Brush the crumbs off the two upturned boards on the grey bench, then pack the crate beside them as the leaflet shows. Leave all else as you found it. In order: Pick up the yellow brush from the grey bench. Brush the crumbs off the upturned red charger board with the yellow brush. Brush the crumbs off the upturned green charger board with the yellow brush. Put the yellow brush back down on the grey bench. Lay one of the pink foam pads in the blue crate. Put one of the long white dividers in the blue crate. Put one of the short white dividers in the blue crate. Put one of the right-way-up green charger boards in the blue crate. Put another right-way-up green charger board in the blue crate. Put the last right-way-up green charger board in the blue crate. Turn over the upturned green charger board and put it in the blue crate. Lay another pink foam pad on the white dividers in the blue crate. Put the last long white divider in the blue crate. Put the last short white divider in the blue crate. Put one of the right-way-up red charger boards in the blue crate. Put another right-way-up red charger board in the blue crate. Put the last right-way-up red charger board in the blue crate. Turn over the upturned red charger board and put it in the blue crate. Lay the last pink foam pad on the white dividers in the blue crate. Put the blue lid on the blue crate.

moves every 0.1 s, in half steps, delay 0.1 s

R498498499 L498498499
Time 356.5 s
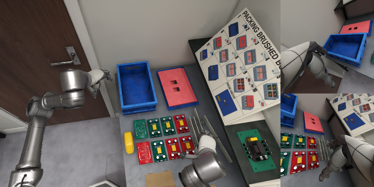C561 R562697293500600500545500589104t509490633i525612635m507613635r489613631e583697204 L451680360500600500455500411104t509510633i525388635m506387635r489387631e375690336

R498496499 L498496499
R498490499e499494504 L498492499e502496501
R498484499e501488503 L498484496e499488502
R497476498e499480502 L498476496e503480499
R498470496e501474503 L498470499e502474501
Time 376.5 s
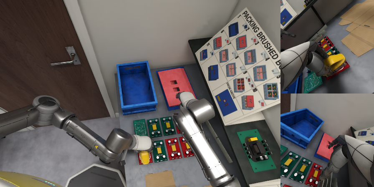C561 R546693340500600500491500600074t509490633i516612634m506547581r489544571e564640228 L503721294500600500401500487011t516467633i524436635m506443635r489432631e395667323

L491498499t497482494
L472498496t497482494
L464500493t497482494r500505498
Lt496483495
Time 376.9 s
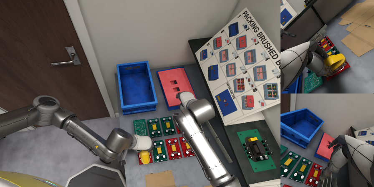C561 R546693340500600500491500600074t509490633i516612634m506547581r489544571e564640228 L501721294500600500401500487011t516467633i524436635m506443635r489432631e393668324

L503498499t496483495
L525498502t496482494r500504499
L531498504t496482494
L519498503t496482495
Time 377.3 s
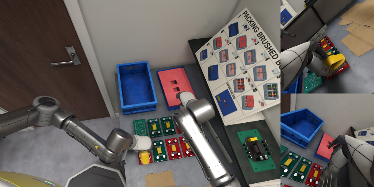C561 R546693340500600500491500600074t509490633i516612634m506547581r489544571e564640228 L504721294500600500401500487011t516467633i524436635m506443635r489432631e396667323

L491498499t496482495
L470498494t496483495e483500511
L464498493t495482495
L473498494t495483495
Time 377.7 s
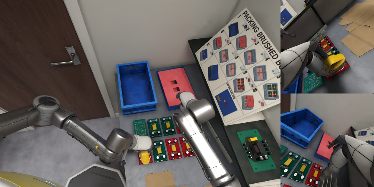C561 R546693340500600500491500600074t509490633i516612634m506547581r489544571e564640228 L501721294500600500401500487011t516467633i524436635m506443635r489432631e394667324

L484500494t495482495
Lt495482495m500503499
L498498499t495482495
Lt495483495
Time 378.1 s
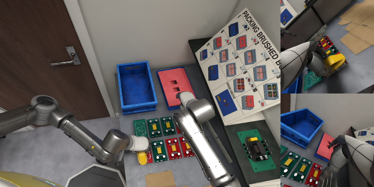C561 R546693340500600500491500600074t509490633i516612634m506547581r489544571e565640228 L499721293500600500401500487011t516467633i524436635m506443635r489432631e392667324

Lt494483495m500504498
Lt494483495i500510497
L498494503t494483495
L496480514t494483495
L491474535t494482495i498509497m500503499
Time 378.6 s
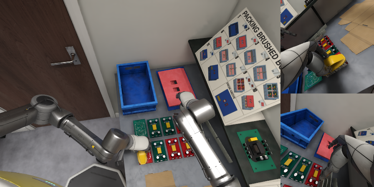C561 R546693340500600500491500600074t509490633i516612634m506547581r489544571e565640228 L499720295500600500401500487011t516467633i526437635m506443635r489432631e391666326

L486482568t494482495
L483494594t494482495
L480496605t493483494
L482498599t493483494i499510496e475458541
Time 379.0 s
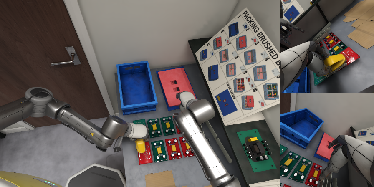C561 R546693340500600500491500600074t509490633i516612634m506547581r489544571e565640228 L497718309500600500401500487011t516467633i525436635m506443635r489432631e387662331

L484500581t493483494e483464532
L488504557500500500500t493483495i499509497m500503498e489478519
L493514529t493482495
L502518508t493482495r500505498
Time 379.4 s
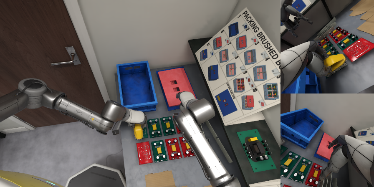C561 R546693340500600500491500600074t509490633i516612634m506547581r489544571e565640228 L494719325500600500401500487011t516467633i525437634m506444635r489432631e383656338

L513512502t493483495
L525502502t493483495
L528498504t493483495r500504499
L518498502t492483495
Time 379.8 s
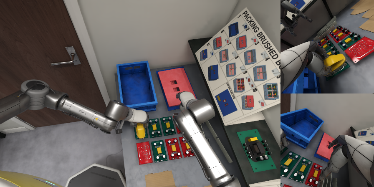C561 R546693340500600500491500600074t509490633i516612634m506547581r489544571e565640228 L499722326500600500401500487011t516467633i525437634m507444634r489432631e387656336

L492498497t492483495
L473498494t492483495r500505498
L464498493t492483495
L474498495t492483495
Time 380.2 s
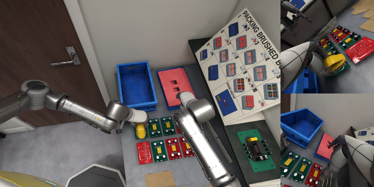C561 R546693340500600500491500600074t509490633i516612634m506547581r489544571e565640228 L496721326500600500401500487011t516467633i525437634m507444634r489432631e384657337

L501500498t492483494m500502499r500504499
L523498501t492483494
L531498504t492483494
L521498502t492483495
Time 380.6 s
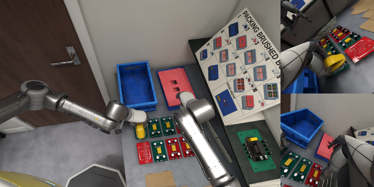C561 R546693340500600500491500600074t509490633i516612634m506547581r489544571e565640228 L499722326500600500401500487011t516467633i525437634m507443634r489432631e387656336

L494498498t493483495
L472498496t493483495
L463498494t493483495
L476498493t493483495
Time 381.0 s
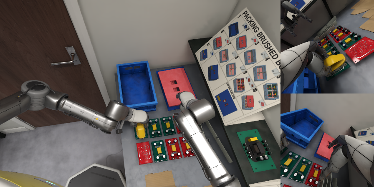C561 R546693340500600500491500600074t509490633i516612634m506547581r489544571e565640228 L495721326500600500401500487011t516467633i525437634m507443634r489432631e384657336

L501498498t493483495
L523498501t493483495
L531498504t493483495r500505498
L521498502t493483495
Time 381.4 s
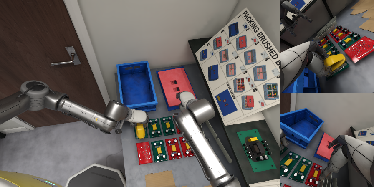C561 R546693340500600500491500600074t509490633i516612634m506547581r489544571e565640228 L499722326500600500401500487011t516467633i525437634m507443634r489432631e387657336

L494498498t493483495
L472498496t493483495e482496509
L464498493t493483495m500502500r500504499e474498509
L470498494t493483495e479500506
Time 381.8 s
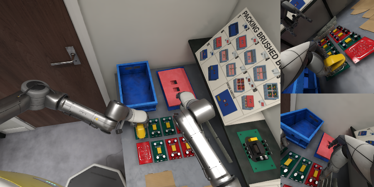C561 R546693340500600500491500600074t509490633i516612634m506547581r489544571e565640228 L495721326500600500401500487011t516467633i525437634m507443634r489432631e384656337

Lt493483495e489500502
Lt493483495
L499498497t493483495
Lt493483495
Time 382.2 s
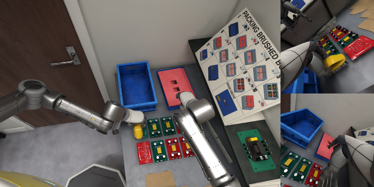C561 R546693340500600500491500600074t509490633i516612634m506547581r489544571e565640228 L494722325500600500401500487011t516467633i525437634m507443635r489432631e382657337

Lt493483495
Lt493483495
Lt493483495
Lt493483495
Lt493483495
Lt493483495
Lt493483495
L497496498t493483495
L489486488t493483495r501505498
L479474474t493483495
R497498498 L458478451500498500500t493483495
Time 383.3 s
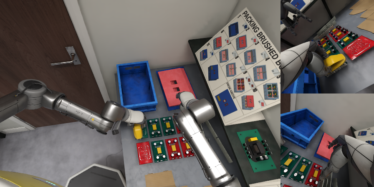C561 R546693340500600500491500600074t509490633i516612634m506547581r489544571e565640228 L493720324500600500401500487011t516467633i525437634m507443635r489432631e380657338

L442490428500496500500t493483495r500504499
L440502421500494500500t493483495
L446510433t493483495
L467526456t493483495
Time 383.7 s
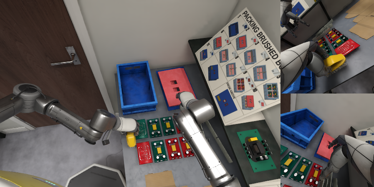C561 R546693340500600500491500600074t509490633i516612634m506547581r489544571e565640228 L482718310501600500401501484011t516467633i525437634m507443635r489432631e371665333

L488542482t494486496i499507498
L498540496t498495499i500503499m500501500r500501500e501512488
L497530498t500501500i500499500m500499500r500499500e502506494
L497514498
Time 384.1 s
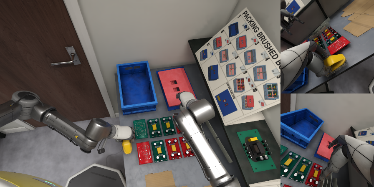C561 R546693340500600500491500600074t509490633i516612634m506547581r489544571e564640228 L479725307500600500401500484011t516468633i525437635m507443635r489432631e370668330

L497504498i500499500m500499500r500499500
Lt500500499i500499500m500499500r500499500
Lt500502500i500497500m500497500r500497500
Lt499507500i500493500m500491500r500494500
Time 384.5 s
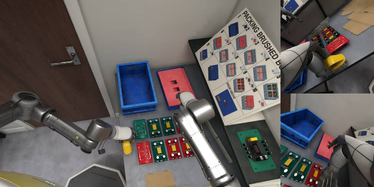C561 R546693340500600500491500600074t509490633i516612634m506547581r489544571e564640228 L479727307500600500401500484015t515469633i525435635m507442635r489430631e370669330

Lt498512501i500489501m500483500r500491500
Lt498512501i500488501m500482500r499489500
Lt498511500i500488500m500484500r499489500
Lt499505500m500490500r499493500
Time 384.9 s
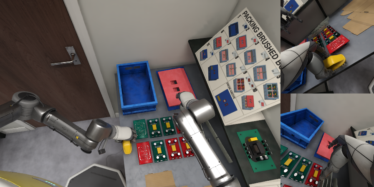C561 R546693340500600500491500600074t509490633i516612634m506547581r489544571e564640228 L479727307500600500401500484038t514480634i525424635m507426635r489421631e370669330

Li500496500r500498500
Lt500499500r500501500
Lt500498500
Lt500497500
hold
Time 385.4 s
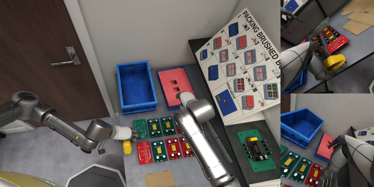C561 R546693340500600500491500600074t509490633i516612634m506547581r489544571e564640228 L479727307500600500401500484050t513483634i525417636m507417635r489415631e370669330

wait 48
L498498499
L500498500500502500500
L500498500500504500500
L500498500500506500500t500499500i500502500m500501500r500502500
L500498500500506500500t501496500i500505500m500505500r500505500
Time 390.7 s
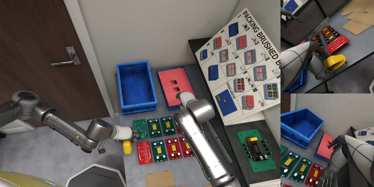C561 R546693340500600500491500600074t509490633i516612634m506547581r489544571e564640228 L479727307500600500401500486049t513482634i525417636m507417635r489415631e370668330

L498498499500504500500i500505500
Lt501496500i500505500m500504500r500505500
Lt500497500i500505500m500504500r500505500
Lt500497501i500505500m500504501r500505500
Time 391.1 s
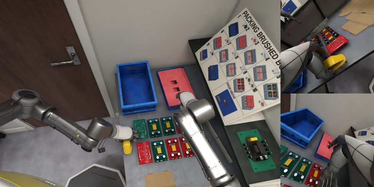C561 R546693340500600500491500600074t509490633i516612634m506547581r489544571e564640228 L480727307500600500401500488040t514478634i525422636m507422635r489421631e371667331

Lt500497501i500505500m500504501r500505500
Lt501496500i500505500m500505500r500505500
L498500499t501495500i500505500m500506500r500505500
Lt501494500i500506500m500506500r500505500
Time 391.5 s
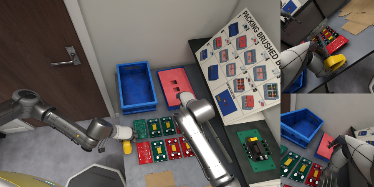C561 R546693340500600500491500600074t509490633i516612634m506547581r489544571e564640228 L480727307500600500401500488030t514474634i525429636m507427636r489428631e371667331

Li500506500m500506500r500505500
Lt501495500i500506500m500506500r500505500
Lt500500499i500501500m500506500r500501500
Lm500506500r500499500
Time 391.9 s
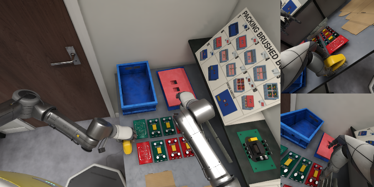C561 R546693340500600500491500600074t509490633i516612634m506547581r489544571e564640228 L480727307500600500401500488020t515471635i525434636m507435636r489432632e371667331

Lm500506499
Lt500499500m500506499
Lm500506500
Lt501493499i499505498m499501499r500502499
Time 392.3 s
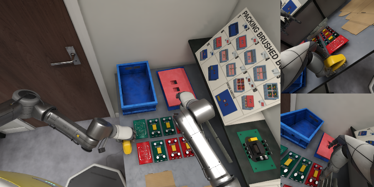C561 R546693340500600500491500600074t509490633i516612634m506547581r489544571e564640228 L480727307500600500401500488017t515471634i525434636m507442635r489431632e371667331

Lt501484496i498510497m499502498
Lt502477493i498512496m499503497r500503499
Lt501480494m500504498
Lt501481494i499512496m500504498r500503499
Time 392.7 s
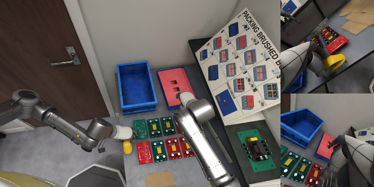C561 R546693340500600500491500600074t509490633i516612634m506547581r489544571e564640228 L480727307500600500401500488012t516468633i524436635m506443634r489432631e371667331

Lt501482495
Lt501482495
Lt500482495
Lt500482495
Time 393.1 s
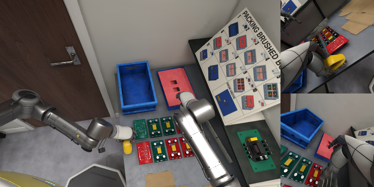C561 R546693340500600500491500600074t509490633i516612634m506547581r489544571e564640228 L480727307500600500401500488011t516467633i525436635m506443634r489432631e371667331

Lt500482495
Lt500482495m500503499
L498482499t500482494
L498460499t500482494
L509450489t500482495
L529456478t500482495
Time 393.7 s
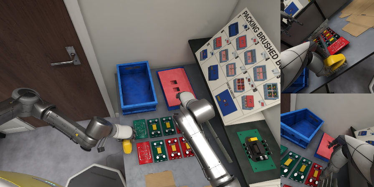C561 R546693340500600500491500600074t509490633i516612634m506547581r489544571e564640228 L480721306500600500401500488011t516467633i525436635m507443634r489432631e372665333

L556472460t500482495
L576488447t500482495e588502477
L576498445t499482495
L559502455t499482495
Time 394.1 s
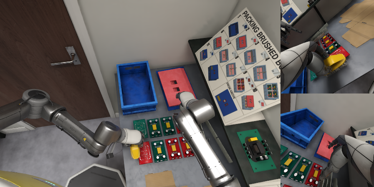C561 R546693340500600500491500600074t509490633i516612634m506547581r489544571e564640228 L493718298500600500401500488011t516467633i525436635m507443634r489432631e383665330

L535510473t499482495r500504499
L513520487t499482495i498511497
L508518498t499482495
L518508502t499482494
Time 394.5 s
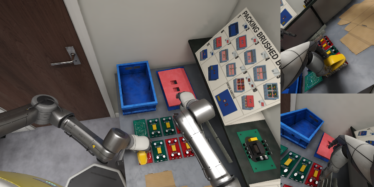C561 R546693340500600500491500600074t509490633i516612634m506547581r489544571e564640228 L499721293499600500401499488011t516467633i525436635m507443634r489432631e392667325

L527502503t499482494i498511496
L528502504t499482494
L513502502t499482494m500502499
L487502498t499482495
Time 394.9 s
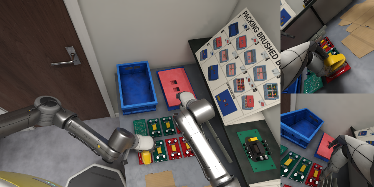C561 R546693340500600500491500600074t509490633i516612634m506547581r489544571e564640228 L505722294500600500401500488011t516467633i524437635m507444634r489432631e397666323

L467502495t498482495
L460502495t498482495
L479500496t498482495i499510497
L507500500t498482495m500502500e515490503
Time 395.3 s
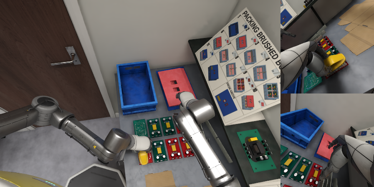C561 R546693340500600500491500600074t509490633i516612634m506547581r489544571e564640228 L500722293500600500401500488011t516467633i524437635m507444634r488432631e393668324

L527502503t498482495
L530502506t498482495
L513502502t498481494
L487502498t498481494
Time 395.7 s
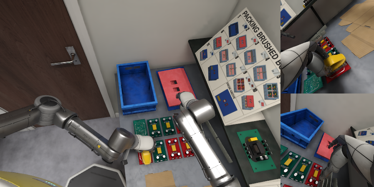C561 R546693340500600500491500600074t509490633i516612634m506547581r489544571e564640228 L505722294500600500401500488011t516468633i525437635m507444635r488432631e397666323

L467502495t497481494
L462502496t497482495
L479502496t497482495
L506502502t497482494
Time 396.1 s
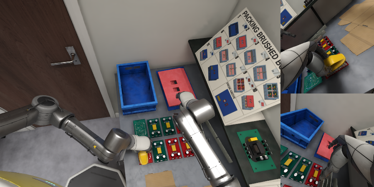C561 R546693340500600500491500600074t509490633i516612634m506547581r489544571e564640228 L500722294501600500401501488011t516467633i525437635m507444635r488432631e392668324

L525502502t497482494
L531502504t497481494i499509497
L513502502t497481494
L486502500t497481494
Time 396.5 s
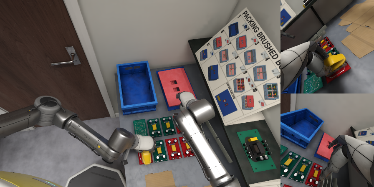C561 R546693340500600500491500600074t509490633i516612634m506547581r489544571e564640228 L505722294500600500401500488011t516468633i525437635m507444635r489432631e397666323

L467502495t497481494
L461502493t497482495
L479500496t496482495
L506500502t496482495
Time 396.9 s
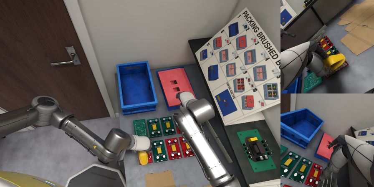C561 R546693340500600500491500600074t509490633i516612634m506547581r489544571e564640228 L500722293501600500401501488011t516468633i525437635m507444635r489432631e392668324

L527502503t496482495e529486500
L531502504t496481494e531486497
L513500502t496481494
L485500497t496481494
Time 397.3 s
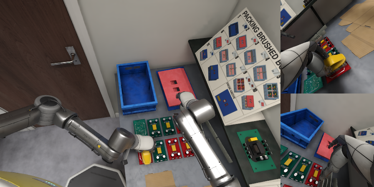C561 R546693340500600500491500600074t509490633i516612634m506547581r489544571e564640228 L505722294500600500401500488011t516468633i525437635m507444635r489432631e397666323

L467502495t496482495
L463502494t496482495r500504498
L470500494t496482495
Lt496482495
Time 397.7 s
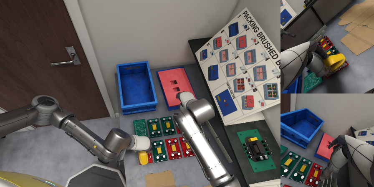C561 R546693340500600500491500600074t509490633i516612634m506547581r489544571e564640228 L499722293500600500401500488011t516468633i525437635m507444635r488432630e392668324

Lt495482495r500503499
Lt495482495
Lt495482494
Lt495482494i499508498
Lt495482494
L496488507t495482495
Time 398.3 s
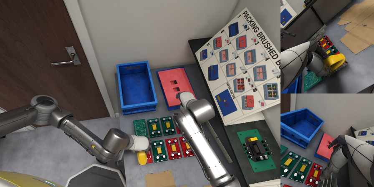C561 R546693340500600500491500600074t509490633i516612634m506547581r489544571e564640228 L499722293500600500401500488011t516467633i525437635m507444635r488432630e392667324

L493474522t495482495
L489474553t495482494i498510497
L484486585t495482495e476462544
L480494605t495482495
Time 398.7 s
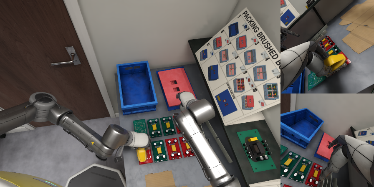C561 R546693340500600500491500600074t509490633i516612634m506547581r489544571e564640228 L498718301500600500401500488011t516467633i525436635m507443635r488432631e388663330

L480496609t495482495
L483498590t494482494
L487498566t494482494
L491498535t494482494
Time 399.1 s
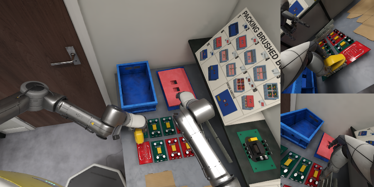C561 R546693340500600500491500600074t509490633i516612634m506547581r489544571e564640228 L495718320500600500401500488011t516467633i525436635m507443635r488432631e384657336

L494498516t494482494
Lt494482494
Lt494482494
Lt494482494
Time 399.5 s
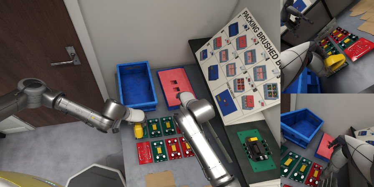C561 R546693340500600500491500600074t509490633i516612634m506547581r489544571e564640228 L494718325500600500401500488011t516467633i525436635m507443635r488432631e382655338

Lt494482494
Lt494483495
Lt493483495
Lt493483495
Lt493482495
Lt493482494
Lt493482494
Lt493482494
Lt493483494
Lt493483494
Lt493483495
L497504501t493483495
L497512501t492483495
